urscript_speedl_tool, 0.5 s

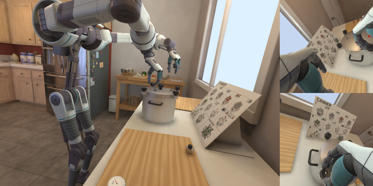R 103 144 945, -13 99 11, 71 17 -69, 22, tips 12 37 152, 35 78 154, 9 80 154. L 275 64 1115, -1 100 0, -45 0 89, 37, tips 21 -19 154, 21 -97 155, 9 -55 93. Base. Camera 1213, 2 24 97, 100 -8 0

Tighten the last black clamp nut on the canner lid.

speedl(in_tool([0.000, -0.003, -0.016, 0.01, 0.01, -0.01]), a=5) # right
rq_move(184) # right
set_thumb([0.000, -0.020, 0.002]) # right
set_index([0.000, 0.017, 0.002]) # right
set_middle([0.000, 0.018, 0.002]) # right
speedl(in_tool([0.000, 0.000, 0.000, 0.00, 0.00, 0.00]), a=5) # left
rq_move(177) # left
set_thumb([0.000, 0.000, 0.000]) # left
set_index([0.000, 0.000, 0.000]) # left
set_middle([0.000, 0.000, 0.000]) # left
set_base([0.000, 0.000, 0.000])
